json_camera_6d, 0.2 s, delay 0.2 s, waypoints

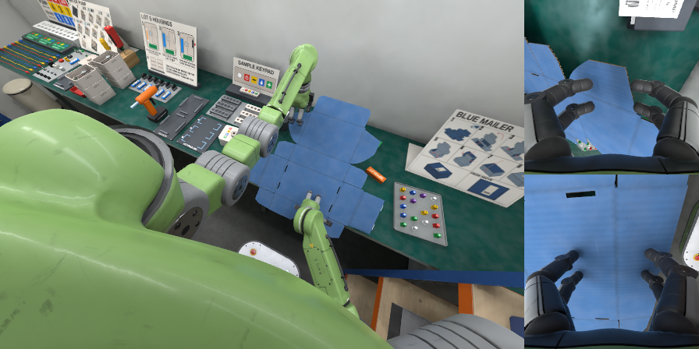R 200 140 765, 24 -1 97, -40 91 10, 93, tips 18 -54 147, 18 55 146, -18 55 147, -18 -55 147. L 171 -253 784, 16 46 87, 46 -82 35, 48, tips 18 32 131, 18 -32 131, -18 -32 131, -18 40 131. Base. Camera 757, 0 -47 -88
{"right": {"position": [0.200, 0.140, 0.765], "rotation": [0.886, 0.409, -0.217, -0.396, 0.912, 0.105], "gripper": 0.093, "thumb": [0.018, -0.054, 0.147], "index": [0.018, 0.055, 0.146], "middle": [-0.018, 0.055, 0.147], "ring": [-0.018, -0.055, 0.147]}, "left": {"position": [0.171, -0.253, 0.784], "rotation": [-0.873, -0.346, 0.342, 0.461, -0.815, 0.351], "gripper": 0.048, "thumb": [0.018, 0.032, 0.131], "index": [0.018, -0.032, 0.131], "middle": [-0.018, -0.032, 0.131], "ring": [-0.018, 0.040, 0.131]}, "base": [0.000, 0.000, 0.000]}

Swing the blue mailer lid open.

{"right": {"position": [0.202, 0.137, 0.767], "rotation": [0.883, 0.415, -0.218, -0.454, 0.872, -0.181], "gripper": 0.093, "thumb": [0.018, -0.055, 0.147], "index": [0.018, 0.053, 0.147], "middle": [-0.018, 0.050, 0.147], "ring": [-0.018, -0.054, 0.146]}, "left": {"position": [0.176, -0.244, 0.812], "rotation": [-0.869, -0.353, 0.346, 0.469, -0.809, 0.353], "gripper": 0.047, "thumb": [0.018, 0.032, 0.131], "index": [0.018, -0.032, 0.131], "middle": [-0.018, -0.032, 0.131], "ring": [-0.018, 0.025, 0.129]}, "base": [0.000, 0.000, 0.000]}
